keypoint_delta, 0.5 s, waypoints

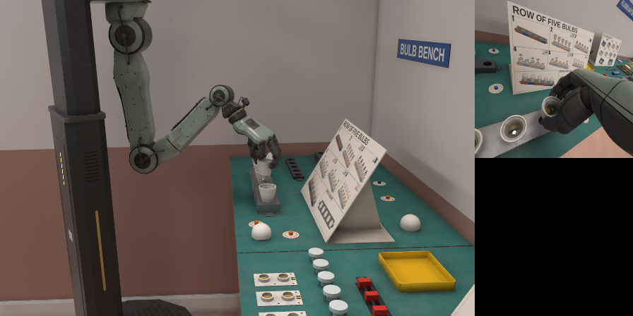R 86 452 1531, 15 97 17, 76 0 -65, 46, tips 20 22 148, 31 88 150, 8 88 150, -13 52 68. Base. Camera 593, 0 28 96, 100 2 0

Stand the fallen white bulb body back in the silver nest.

R496517495518498498494498517t501518497i499491498m500491498r500500500 B500500500
